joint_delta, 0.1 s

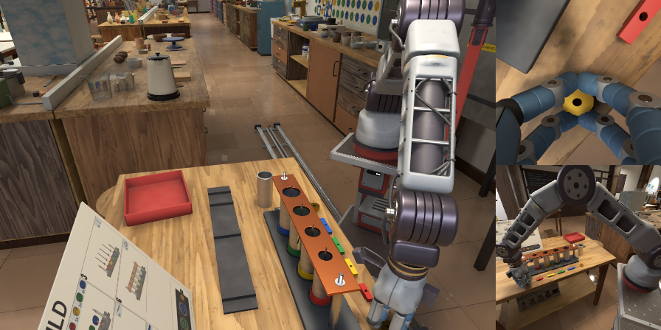R joints -18 51 83 0 46 -152, 885 204 16, 0 0 -100, -98 17 0, 0, tips 19 -6 145, 18 5 146, -18 5 145, -18 -7 146. Torso joints 445. Base. Camera 1343 219 572, -71 -51 -48, -57 82 -2

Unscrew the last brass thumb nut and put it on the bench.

R500502500500499500508t499486501i500512501m500513501r500489500 B500500500
